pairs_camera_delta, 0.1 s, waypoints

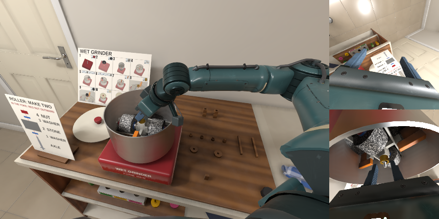R -72 15 528, -47 41 78, -56 54 -62, 36. L -477 96 214, -29 45 84, -65 -74 17, 96. Base. Camera 1429, 0 -75 -66

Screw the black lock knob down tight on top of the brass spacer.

R: position x=+41 y=-36 z=-28 rotation rx=-1.9 ry=+7.9 rz=+3.0 | L: position x=+1 y=+0 z=+0 rotation rx=-0.2 ry=+0.2 rz=+0.2 | base forward=+0 left=+0 turn_left=+0.0
